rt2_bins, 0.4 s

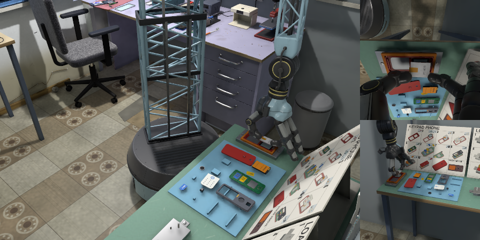R 671 156 43, 14 -13 -98, 83 56 5, 34, tips 0 -30 157, 30 114 165, 0 28 160, -30 119 162. Camera 1421 -355 798, -77 20 -61, 26 97 0

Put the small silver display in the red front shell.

0 127 129 124 121 121 133 201 128 128 128 128 128 128 128 128 128 128 128 128
